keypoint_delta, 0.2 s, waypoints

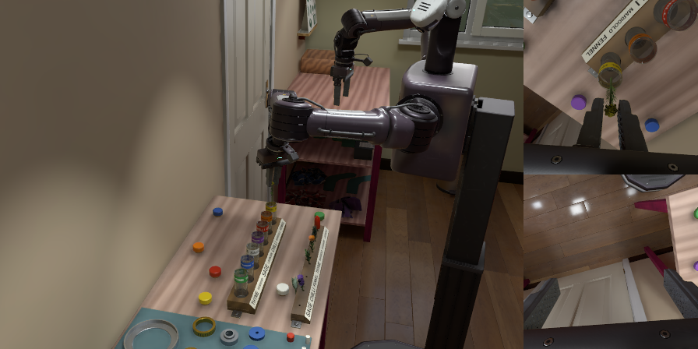R 299 547 1745, 0 100 0, -41 0 -91, 110. L 41 721 1402, -8 99 14, -89 -1 -45, 15. Base. Camera 912, 0 44 90, 100 -1 0

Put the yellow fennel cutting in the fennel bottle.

R500500499 L499500506502499503495499499 B500500500
